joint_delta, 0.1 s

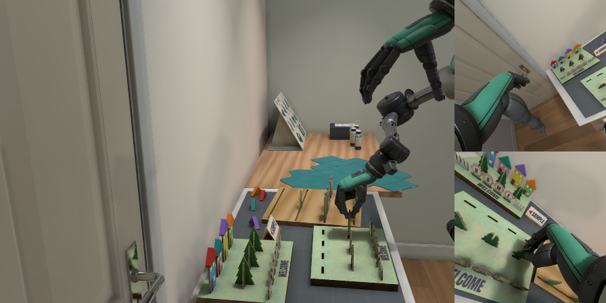R joints 59 31 -94 114 16 -83 93, 402 -10 103, 6 0 -100, 100 -2 6, 0, tips 15 40 124, 23 53 125, 6 54 125, -10 42 56, -22 42 51. L joints -4 80 51 115 86 -102 18, 348 430 506, 0 0 -100, -100 -1 0, 96, tips 15 12 123, 21 -106 124, 4 -106 125, -13 -107 122, -28 -104 102. Torso joints 386. Base. Camera 485 1252 621, 20 -95 -25, -98 -20 -4

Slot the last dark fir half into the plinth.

R495492501487501497504500t502513495i499493498m499494497r500500500l500500500 B500500500
